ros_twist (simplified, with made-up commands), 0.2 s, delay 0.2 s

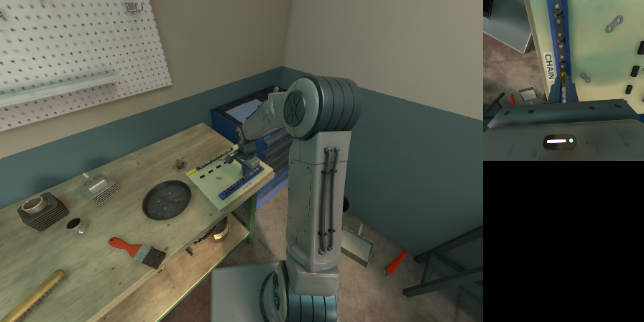R 517 63 58, 1 0 -100, 81 59 0, 7. Base. Camera 5 141 643, 71 -8 -70, -11 -99 0

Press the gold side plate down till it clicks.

twist: {linear: {x: 0.000, y: 0.001, z: -0.042}, angular: {x: 0.00, y: 0.00, z: 0.00}}
gripper: {position: 0.009}
cmd_vel: {linear: {x: 0.000, y: 0.000}, angular: {z: 0.00}}
